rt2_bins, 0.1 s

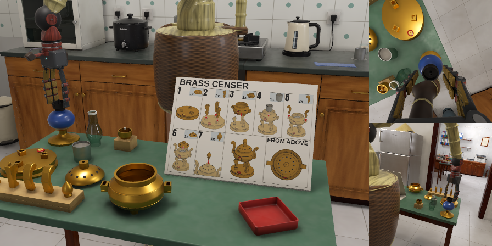R 426 -470 154, 0 1 -100, -60 -80 -1, 70. Camera 1680 58 551, -93 -6 -35, -7 100 0

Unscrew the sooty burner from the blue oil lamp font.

0 128 128 126 128 128 126 119
